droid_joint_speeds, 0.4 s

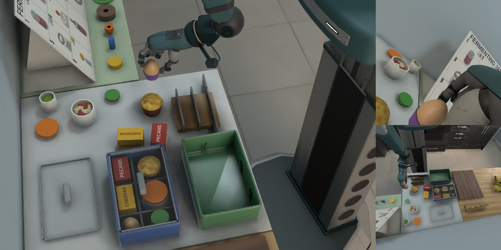R joints 27 70 131 -80 -2, 442 -182 98, 32 -19 -93, 83 -41 37, 23, tips 15 20 124, 15 72 125, 6 44 66. Torso joints 889. Camera 725 746 1076, -24 -57 -78, -93 38 0

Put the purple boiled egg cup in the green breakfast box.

[-0.52, 0.00, 0.23, -0.28, 0.01, 0.91, 0.000, 0.000, 0.000, 0.000, 0.000, 0.000, 0.000, 0.000, -0.004, 0.000]
